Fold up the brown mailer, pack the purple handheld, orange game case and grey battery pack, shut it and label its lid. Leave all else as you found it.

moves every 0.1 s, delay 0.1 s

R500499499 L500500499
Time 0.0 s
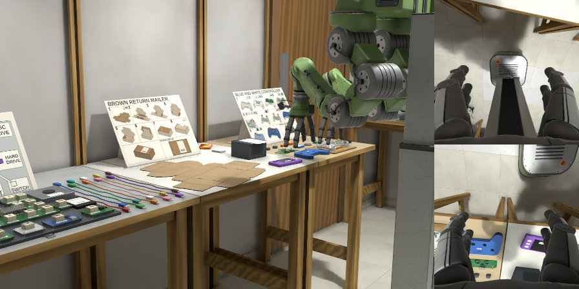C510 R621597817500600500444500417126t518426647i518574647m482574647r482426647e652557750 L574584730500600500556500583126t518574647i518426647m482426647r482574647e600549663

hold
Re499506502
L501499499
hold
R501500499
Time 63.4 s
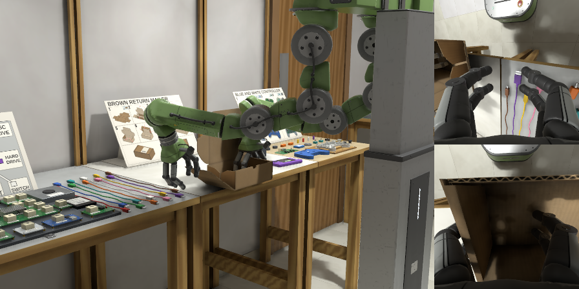C510 R531619749500600500433500426090t518447646i518553647m482555647r482447647e603564721 L473609682530590531439543433050t519533646i518467646m482467646r482533647e529555645

hold
hold
Rm500501500
Ri500501501
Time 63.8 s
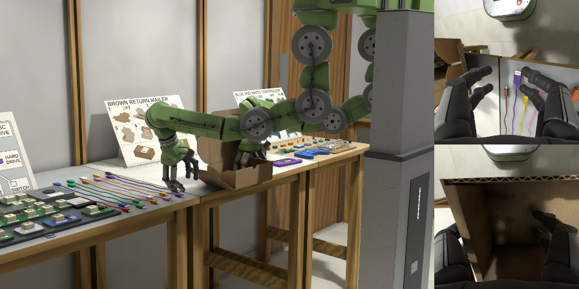C510 R531619749500600500433500426090t518447646i518553647m482555647r482447647e603564721 L473610683529590531439543433050t519533646i518467646m482467646r482533647e529556645

hold
Rm500501500 L501500501
Rm500499500
hold
L500500500
hold
Rm500499500 L503499503t500496500i500505500m500505500r500495500
Ri500502501 L508498507
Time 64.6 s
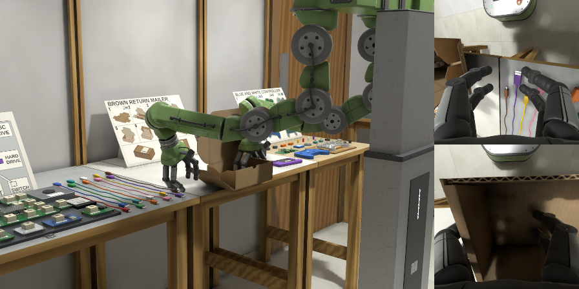C510 R531619749500600500433500426090t518447646i518552647m482554646r482447647e602564721 L473610683529590531439543433049t519532646i518467647m482467646r482532647e530556645

Rm500498500 L513493512i500505499m500505499r500495499
L515486515t500487497i500519495m500518495r500481495
L514481515500500501500t500497499i500505499m500504499r500495499
L513481514499500501500t500503501i500495502m500496502r500505502
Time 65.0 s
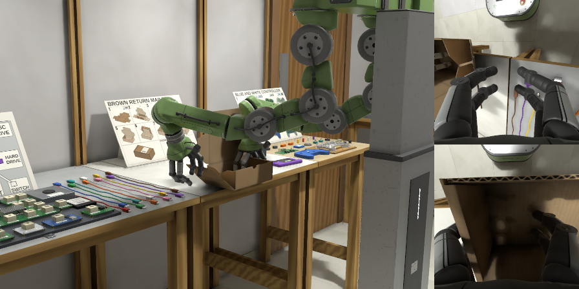C510 R531619749500600500433500426090t518447646i518552647m482554646r482447647e602564721 L478606688529591531439542433026t519522645i518481644m482480644r482519644e533556646

L515481516497500502500t500506502m500491503r500510503
L518478520495500504500i500491502r500506501
Ri500503501m500498501 L521478524492500506500i500494501
L523479526490500509500
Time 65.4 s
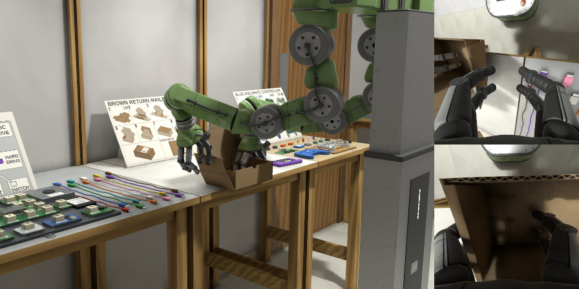C510 R531619749500600500433500426089t518447646i518552647m482553646r482447647e602564721 L485597695523594526437535431040t519528647i518472647m482472647r482528647e538555648

L523483526489500510500
L523486526488500510500
L522492525489500509500i500499500
Rm500497500 L520498522491500508500i500500499
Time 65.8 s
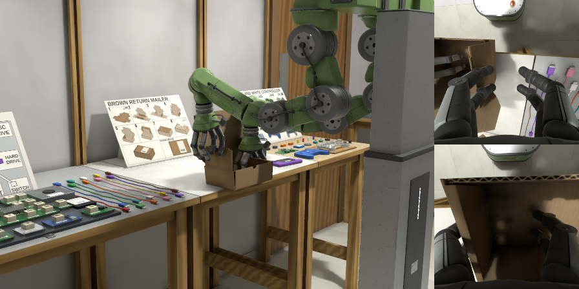C510 R531619749500600500433500426090t518447646i518553647m482554647r482447647e602564721 L494591705509599510433513426042t519528647i518470647m482472647r482528647e545552652

L517504519494501505500
L514509515498501501500
L510513511503500497500i500499500
L507514508507500494500i500500501
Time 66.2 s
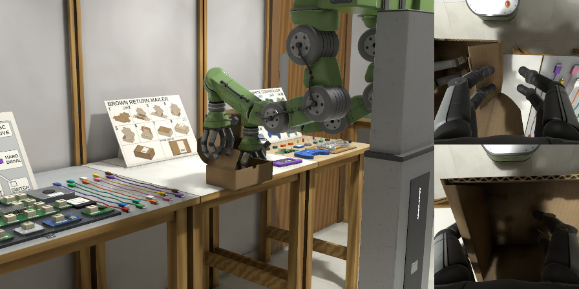C510 R531619749500600500433500426090t518447646i518553647m482553647r482447647e602564721 L501593713503600503432504426040t519528647i518471646m482472647r482528647e548553656

Ri500503500 L506514506509500492500
L505516505511500490500
L505519504512500489500
L504521504513500489500
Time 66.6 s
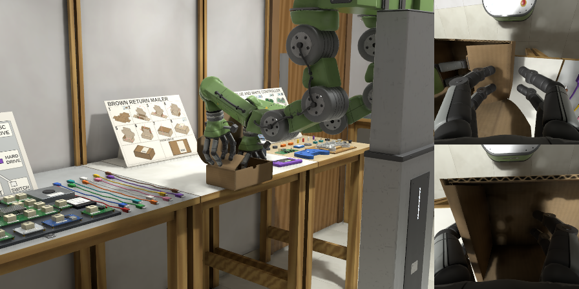C510 R531619749500600500433500426090t518447646i518553646m482553646r482447647e602564721 L504599716516597516434523428039t519528647i518473647m482473647r482528647e547558655

Rm500498501 L503520503511500491500
Ri500503501 L502517502508500493500i500498500
L502515502505500496500m500498500
L502513501i500499500
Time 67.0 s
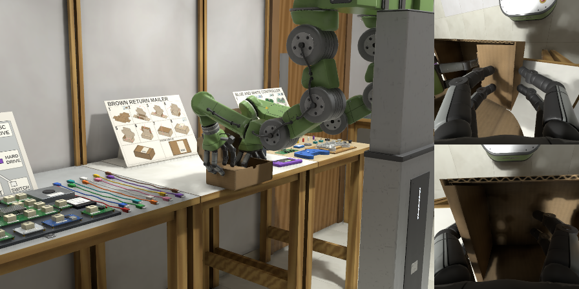C510 R531619749500600501433500426090t518447646i518553646m482553646r482447647e603564721 L505607717528591530438541433040t519528647i518471647m482472646r482528647e546565652

L501511501501500500500i500501500
L500511500
L499511498
L498512497m500501500
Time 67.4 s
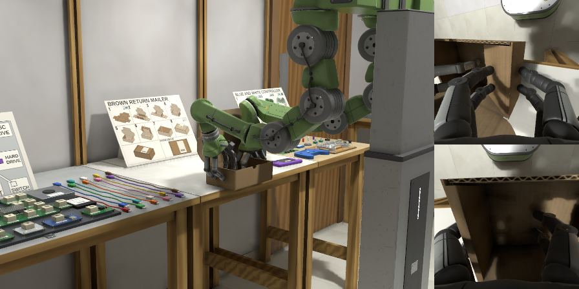C510 R531619749500600501433500426090t518447646i518553647m482553647r482447647e603564721 L505611718529591531439543433041t519528647i518471647m482471646r482528647e547567651

L497512497i500502500
L497510496
L497508496m500502501
hold
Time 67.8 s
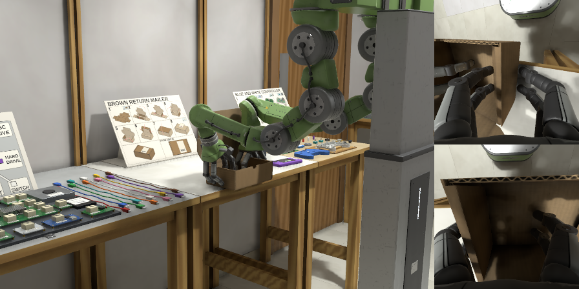C510 R531619749500600500433500426090t518447646i518553647m482553647r482447647e603564721 L504615716529590531439543433041t519528647i518471647m482470647r482528647e547568651

Li500503499m500503500
hold
Li500504499m500503499
Lm500503499
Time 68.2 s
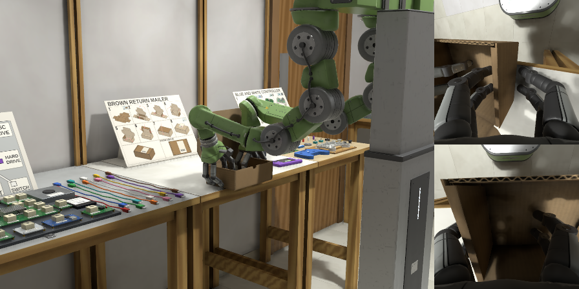C510 R531619749500600500433500426090t518447646i518553647m482553647r482447647e603564721 L504616716529591531439542433041t519528647i518471646m482471647r482528647e547568651

Li500502500
L501499501498500502500t500495500i500500501m500501500r500495500
L504497505494500505500
L505497505491499508500t500495500r500495500
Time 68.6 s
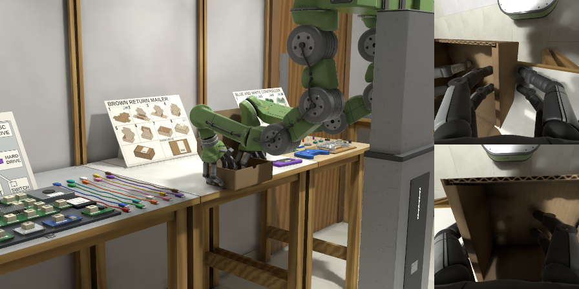C510 R531619749500600500433500426090t518447646i518553647m482553647r482447647e603564721 L505615717527592529438540432039t519525647i518471647m482471647r482526647e547568651

L503501503490500509500t500495500r500495500
L501503501490500508500t499500500i500500499r500495500
L500503499491500507500t500493498i500513497m500512497r500490497
L499503499494500506500t500481492i500531488m500531488r500474488
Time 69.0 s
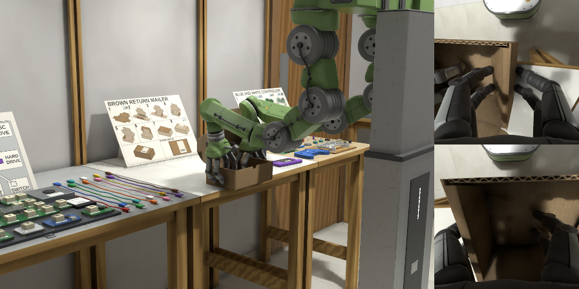C510 R531619749500600500433500426090t518447646i518553647m482553647r482447647e603564721 L505616717515598516434522428035t518522647i518471647m482471647r482521647e549567653

L498502498496500504500t500471485i500544478m500543478r500461477
L499500499496500503500t500473484m500536480r500461475
L499500499496500503500t500475486i500529485m500529485r500464477
L500498500497500503500t500476487i500526487m500525487r500465478
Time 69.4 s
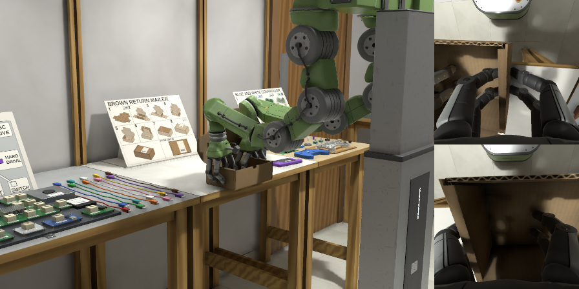C510 R531619749500600500433500426089t518447646i518552647m482552647r482447647e603564721 L504617716509599509433512427003t518511642i518491640m482491640r482510642e550567654

L500498499498500502500i500526486
Rm500499500 L499498499i500527485m500527486r500466477
Rm500499500 L499499499m500527485r500466476
hold
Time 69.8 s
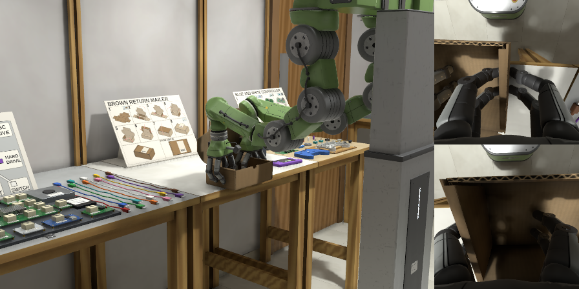C510 R531619749500600500433500426090t518447646i518553647m482553647r482447647e603564721 L504617716507600506433509426003t518509643i518490642m482490641r482509643e550566655

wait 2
R503495499
R503481500
R501460500i500500499m500501500
R502449499i500498499m500501500 L501499499500500501500
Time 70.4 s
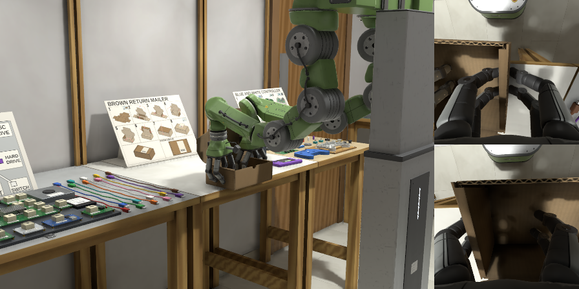C510 R532616749501600501432502426093t518447646i518556647m482552647r482447647e603563721 L503617716507600506433509426003t518509643i518490642m482490641r482509643e550566655

R502452499501499499500i500498500 L502499499
R501463499
R500479499500500499500i500499500
R500493500 L500500501
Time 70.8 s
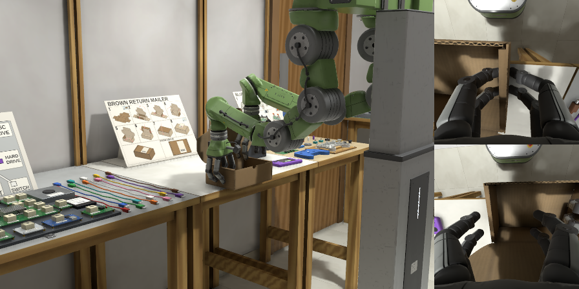C510 R532598749502600503433503426091t518447646i518554647m482553647r482447647e601554721 L503617716506600506433508426003t518509643i518490642m482490641r482509643e550566654

L496500505
L492499511t500477485i500527485m500527485r500466475
L487498517
L484499521
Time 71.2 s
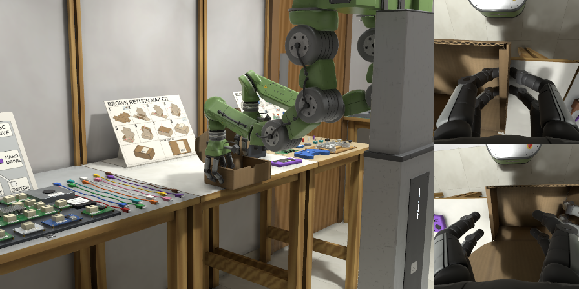C510 R532596749502600503433504426090t518447646i518553646m482553647r482447647e600553721 L502617718506600506433509426003t518509643i518490642m482490641r482509643e548566657

L483499522
L484499521
L487499518
L491499513
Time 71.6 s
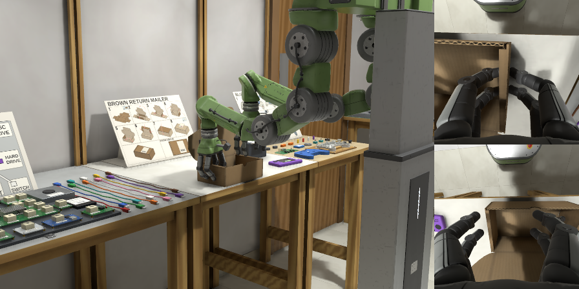C510 R532596749502600503433504426090t518447646i518553646m482553647r482447647e600553721 L494617727506600506433508426003t518509643i518490642m482490641r482509643e541563665

L495499506
Lm500527486
hold
hold
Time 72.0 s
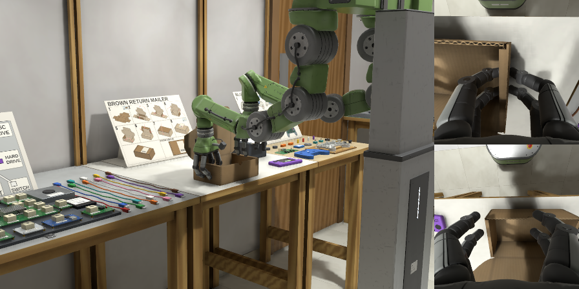C510 R532596749502600503433504426090t518447646i518553646m482553647r482447647e600553721 L492617731506600506433508426003t518509643i518490642m482490642r482509643e538561669

L501499500
hold
R502499500
hold
Lt500476485i500526486r500465474
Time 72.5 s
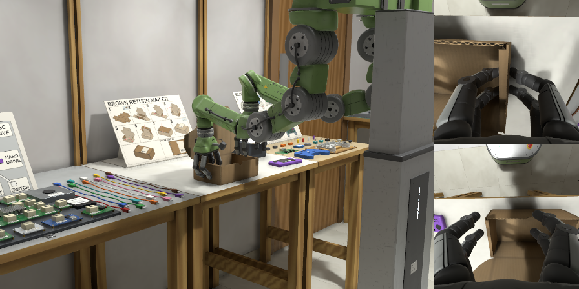C510 R532596749502600503433504426090t518447646i518553646m482553647r482447647e600553721 L492617731506600506433509426003t518509643i518490642m482490642r482509643e538561669

hold
L501499499
Lt500482489i500521490m500521490r500472482
Lt500494497i500508497m500508497r500490495
L501499500t500501500i500500501m500500501r500501500
Lt500501500i500499500m500499500
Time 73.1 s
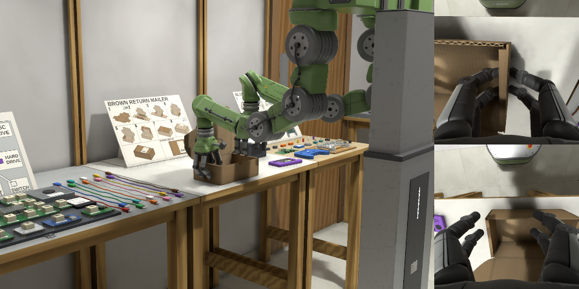C510 R532596749502600503433504426090t518447646i518553646m482553647r482447647e601553721 L492617731506600506433509426005t518510643i518489642m482489642r482510644e538561669

Lt500501500i500498500m500498500r500501500
Lt500501499r500501499
Lt500506500i500494501m500494501r500507500
Lt500510502i500490503m500490503r500510502
L501499499t500509503i500490503m500490503r500510503
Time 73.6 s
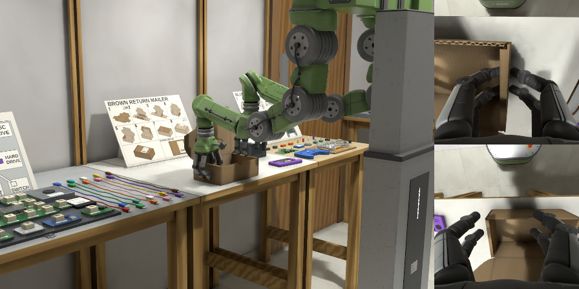C510 R532596749502600503433504426090t518447646i518553646m482553647r482447647e601553721 L492617731506600506433508426012t518514643i518486643m482486643r482513643e538561669

Lt500506502m500494502r500507502
L501498500t500503501i500497501m500497501r500504501
L500491502498500502500t500502501i500498501
L499482503496500503500m500499501
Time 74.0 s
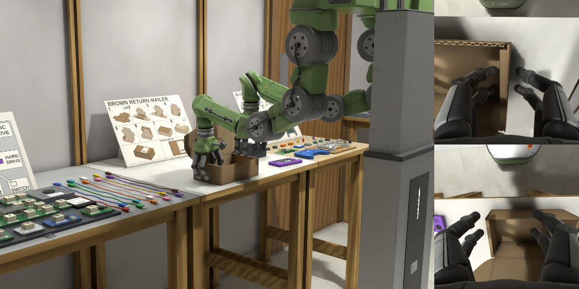C510 R532596749502600503433504426090t518447646i518553646m482553647r482447647e601553721 L492616731506600506433508426031t518523646i518477646m482476646r482523646e538561669

L499472502497500503500t500501500r500501500
L499467500
L498469497
L497475495500500499500
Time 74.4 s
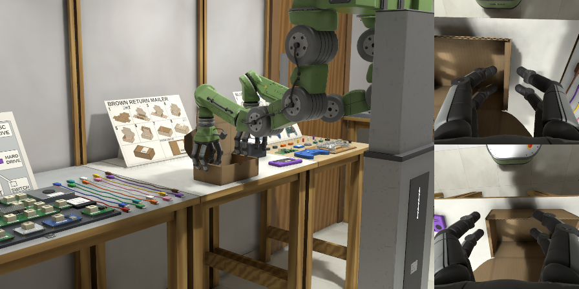C510 R532596749502600503433504426090t518447646i518553646m482553647r482447647e601553721 L491606732502600503433503426033t518525647i518475646m482475647r482525646e538557671

R501499499 L493487491501500498500
L491498489502500497500
L494506491
L498509496
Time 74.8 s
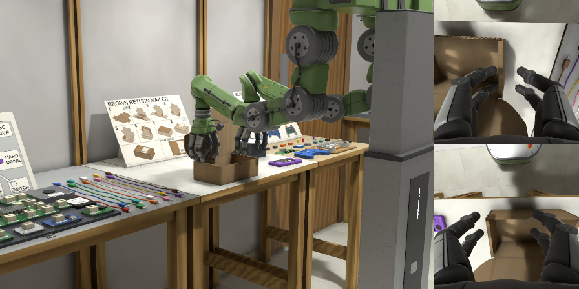C510 R532596749502600503433504426090t518447646i518553646m482553647r482447647e601553721 L488600729504600504433506426033t518525646i518475646m482475647r482525646e536554670

L501510499
L501509500
L501510499m500499500
L500513498
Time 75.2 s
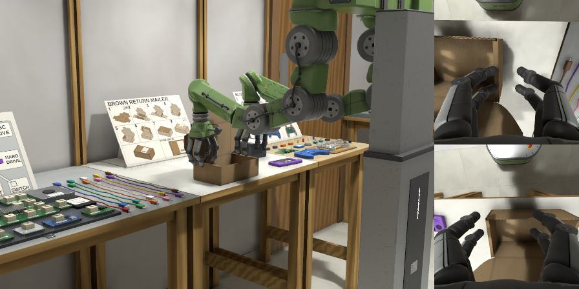C510 R532596749502600503433504426090t518447646i518553646m482553647r482447647e601553721 L487603728505600505433507426033t518525646i518476646m482476646r482525646e536556669

L500514498i500498501m500498501
L500514498i500498502
Lm500497502
L499512497i500497503m500497503
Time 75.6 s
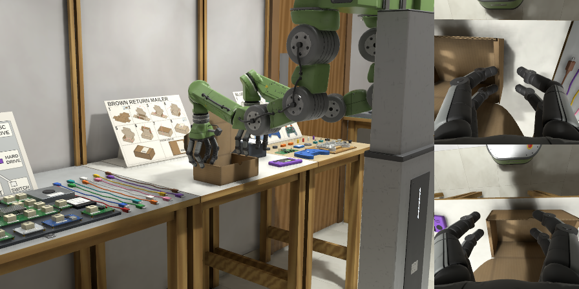C510 R533595749502600503433503426090t518447646i518553646m482553647r482447647e600553721 L488604728505600507433508427032t518525646i518476645m482477645r482525646e535556669

L500506498m500496503
L501499498i500497503m500496503
L501492499
L501486499499500501500m500497502
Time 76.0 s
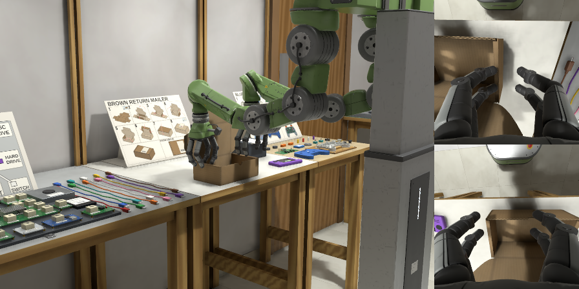C510 R532596749502600503433504426090t518447646i518553646m482553647r482447647e600553721 L487603728506600506433508426034t518525646i518475647m482475647r482525646e535556669

L502487500m500500501
L503494499i500501499m500502499
L502498499i500502499
hold
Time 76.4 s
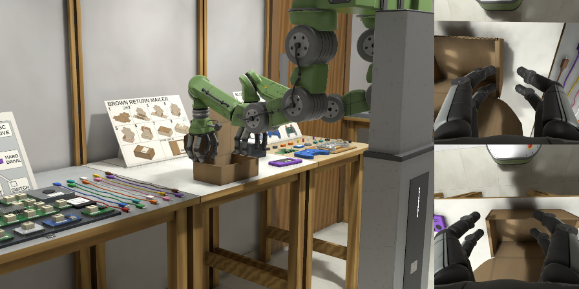C510 R532596749502600503433504426090t518447646i518553646m482553647r482447647e601553721 L487600728505600505433507426035t518525646i518474648m482473648r482525646e535554669

hold
hold
L501500499
hold
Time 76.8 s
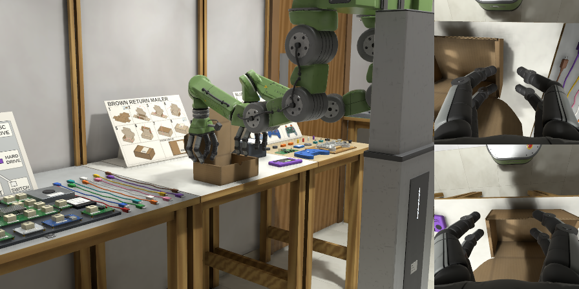C510 R532596749502600503433504426090t518447646i518553646m482553647r482447647e601553721 L487600728505600505433507426034t518525646i518475647m482475647r482525646e535554670

hold
hold
hold
Rt500497500i500503500m500503500r500497500
Rt500484498i500516498m500516498r500484498
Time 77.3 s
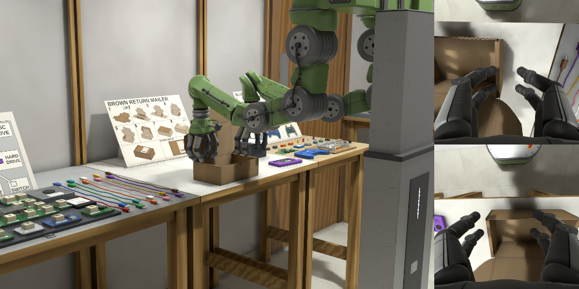C510 R532596749502600503433504426090t518447646i518553646m482553647r482447647e601553721 L487600728505600505433507426034t518525646i518475647m482475647r482525646e535554669

Rt500470493i500533492m500533492r500467492
Rt500462484i500541484m500541484r500459484
Rt500470484i500533484m500533484r500467484
Rt500483489i500518489
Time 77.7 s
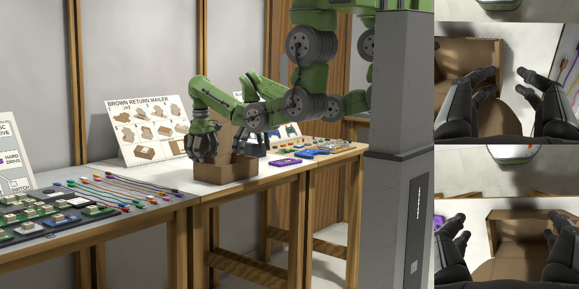C510 R532596749502600503433504426126t518416639i518584640m482584640r482416640e601553721 L487600728505600505433507426034t518525646i518475647m482475647r482525646e535554669

Rt500489492m500507495
hold
Rt500499498
hold
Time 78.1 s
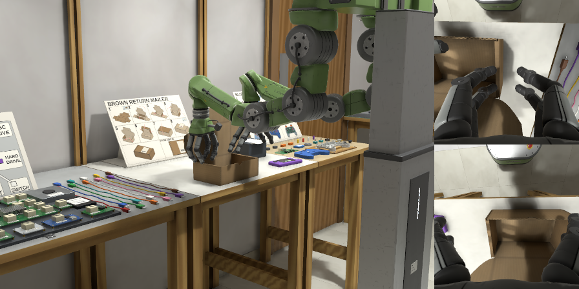C510 R532596749502600503433504426126t518399628i518602629m482602629r482398629e601553721 L487600728505600505433507426034t518525646i518475647m482475647r482525646e535554669

R505500505t500505504i500494503m500494503r500505503 L500494498500502500500
R511501515500501500500t500506504i500491507m500491507r500509507 L499485495501505500500
R519502528500502501500t500501500i500499500m500499500r500501500 L496481488502516501500
R526504538500503501500t500505503i500496503m500496503r500503502 L492484478504531502500
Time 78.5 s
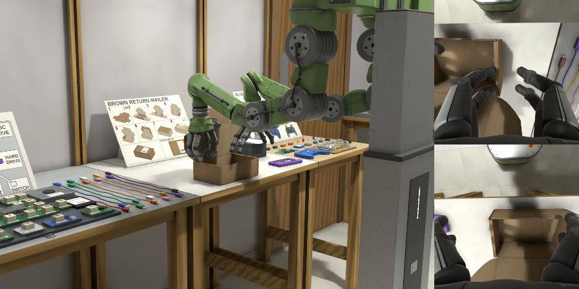C510 R534596752502600503432504427126t518403630i518597632m482597632r482403632e602553722 L487597727505600505430507429034t518525646i518475647m482475647r482525646e535553669

R529504544499503501500t500513508i500483510m500483510r500515509 L489488471506541502500
R530504546499503500500t500501501i500498501m500498501r500501501 L487489468507544502500
R530504546500503500500i500505496m500505496r500496497 L486490467506545503500
R530504546501503500500t500493496 L486490468506545503500
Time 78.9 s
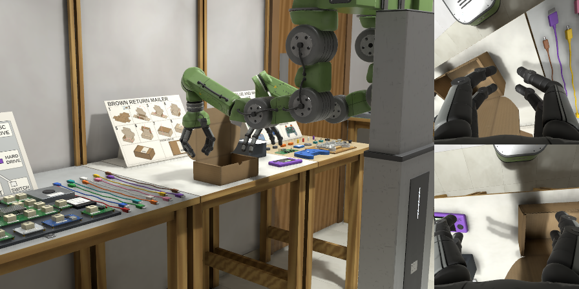C510 R546598770501600501429501429126t518411635i518587639m482587639r482411638e607554727 L482591716507599511404509475034t518525646i518475647m482475647r482525646e535550662

R530504546501503500500 L487490468506545503500
R530504546500503500500 L487490468506545503500
R530504546500503500500 L489491472505541502500
R530504546500503500500 L491492478504532502500
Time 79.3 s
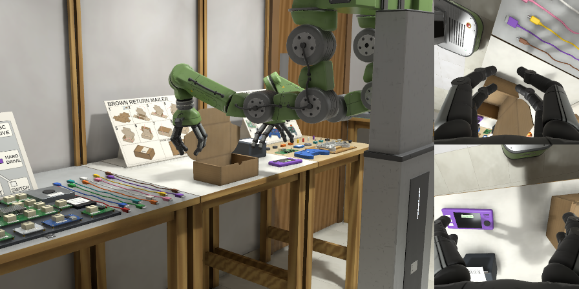C510 R558600789500600500426500433126t518404631i518596633m482596633r482404633e609555734 L476587703511598515409504540034t518525646i518475647m482475647r482525646e534544655

R528506544501503500500 L495495486503521502500
R525509539501503501500 L499498493
R519514527 L501499498500502500500e497502501
R509519512501501500500
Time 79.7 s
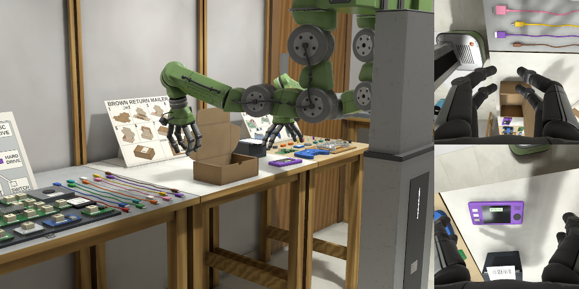C510 R570603808500600499423499436126t518404631i518596632m482596633r482403633e611554744 L473585697514598515426500568034t518525646i518475647m482475647r482525646e532539653

R502518502
L500499499
R500502498
hold
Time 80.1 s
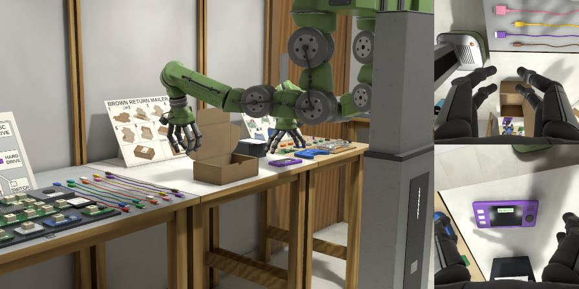C510 R572609811500600500423500436126t518404631i518596632m482596633r482403633e611557745 L473585697514598515426500568034t518525646i518475647m482475647r482525646e532540653

hold
Re499488501
hold
hold
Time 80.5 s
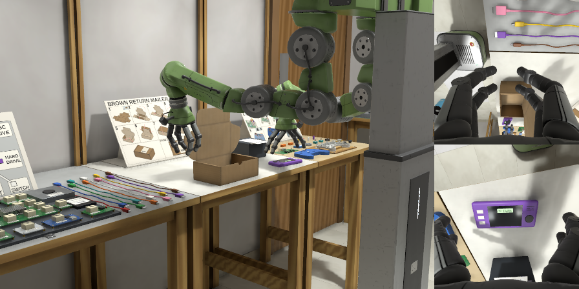C510 R572610811500600500423500436126t518404631i518596632m482596633r482403633e611557745 L473585697514598515426500568034t518525646i518475647m482475647r482525646e532540653

R501511501e500497501
R502522502500499500500e500501502
R502526502e500505502
R501524501
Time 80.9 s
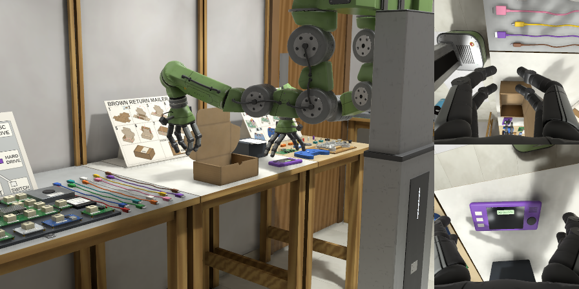C510 R572614812500600500423500436126t518404631i518596632m482596633r482403633e611556745 L473585697514598515426500568034t518525646i518475647m482475647r482525646e532540653

R500514499
hold
R501499499
hold
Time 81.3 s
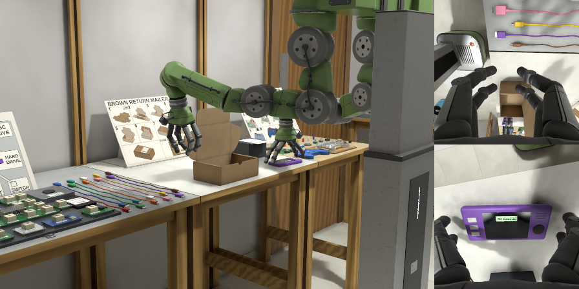C510 R572621812500600500423500436126t518404631i518596632m482596633r482403633e611559745 L473585697514598515426500568034t518525646i518475647m482475647r482525646e532540653

Rt500504503i500497502m500497502r500502501
Rt500509508i500491506m500491506r500508505
Rt500513509i500488508m500488508r500511507
Rt500513509i500489507m500489507r500510507
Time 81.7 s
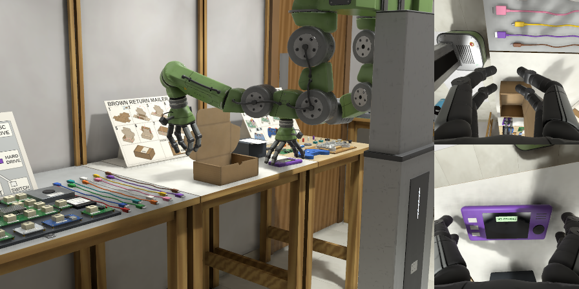C510 R572621812500600500423500436126t518408635i518593635m482593635r482406634e612559745 L473585697514598515426500568034t518525646i518475647m482475647r482525646e532540653

Rt500512507i500489507m500489507r500510506
Rt500509506i500488507m500488507r500513508
Rt500498498i500497501m500497501r500505502
Rt500507502i500485505m500485505r500515505
